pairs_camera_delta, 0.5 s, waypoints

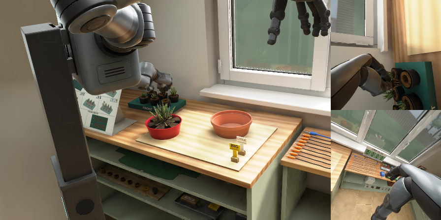R 287 -171 737, 11 92 39, 89 -26 37, 96, tips 17 -13 122, 29 106 123, 6 107 125, -18 107 121. L -7 -114 1777, -7 45 89, -97 18 -17, 1, tips 17 -36 123, 24 -51 123, 6 -56 125, -14 -43 57. Base. Camera 1520, -10 -92 -39

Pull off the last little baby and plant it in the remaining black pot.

R: position x=+0 y=+0 z=+0 thumb thumb_x=+0 thumb_y=+0 thumb_z=+0 index index_x=+0 index_y=+0 index_z=+0 middle middle_x=+0 middle_y=+0 middle_z=+0 ring ring_x=+0 ring_y=+0 ring_z=+0 | L: position x=+11 y=+38 z=+13 grip=-1 thumb thumb_x=-1 thumb_y=-9 thumb_z=-3 index index_x=+0 index_y=+3 index_z=-1 middle middle_x=+0 middle_y=+9 middle_z=-4 ring ring_x=+0 ring_y=+0 ring_z=+0 | base forward=+0 left=+0 turn_left=+0.0
